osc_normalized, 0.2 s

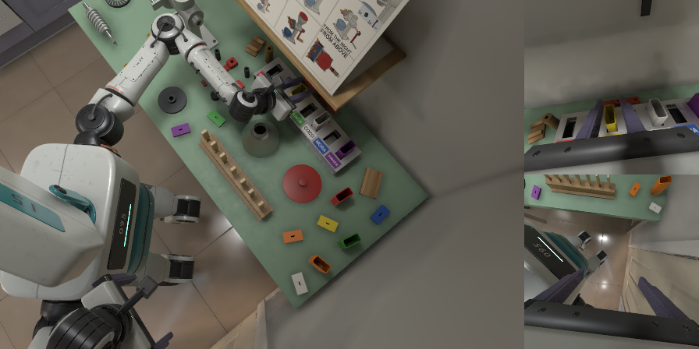R 250 -170 328, 0 0 -100, 64 -77 0, 128. L 568 449 123, 63 54 -56, 66 -75 1, 40. Camera 474 -51 1063, -1 23 -97, 100 6 0

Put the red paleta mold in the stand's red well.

[0.000, 0.000, 0.000, 0.000, 0.000, 0.000, -1.00, 0.101, -0.230, 0.054, -0.043, 0.049, -0.016, 0.29]
